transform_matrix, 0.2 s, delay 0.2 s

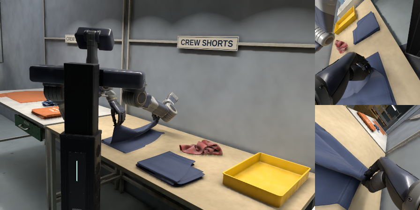R 670 -287 91, 15 7 -99, 50 85 14, 2, tips 16 29 124, 21 46 124, 5 46 125, -12 47 122, -28 49 110. L 301 -65 152, 7 13 -99, 44 89 14, 0, tips 17 -50 122, 22 -66 125, 5 -61 125, -12 -60 122, -28 -61 109. Base. Camera -1276 -415 612, 98 6 -20, 7 -100 6
right matrix: -0.851 0.503 0.153 0.670 0.517 0.853 0.069 -0.287 -0.096 0.138 -0.986 0.091; gripper: 0.002; thumb: 0.016 0.029 0.124; index: 0.021 0.046 0.124; middle: 0.005 0.046 0.125; ring: -0.012 0.047 0.122; little: -0.028 0.049 0.110
left matrix: -0.896 0.438 0.068 0.301 0.443 0.887 0.127 -0.065 -0.005 0.145 -0.989 0.152; gripper: 0.000; thumb: 0.017 -0.050 0.122; index: 0.022 -0.066 0.125; middle: 0.005 -0.061 0.125; ring: -0.012 -0.060 0.122; little: -0.028 -0.061 0.109
base: 0.000 0.000 0.000

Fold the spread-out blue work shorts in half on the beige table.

right matrix: -0.826 0.517 0.223 0.666 0.553 0.821 0.145 -0.294 -0.108 0.243 -0.964 0.075; gripper: 0.000; thumb: 0.020 0.064 0.108; index: 0.018 0.027 0.115; middle: 0.005 0.038 0.120
left matrix: -0.855 0.487 0.178 0.290 0.518 0.821 0.240 -0.078 -0.029 0.297 -0.954 0.116; thumb: 0.020 -0.078 0.105; index: 0.021 -0.047 0.119; middle: 0.005 -0.053 0.121
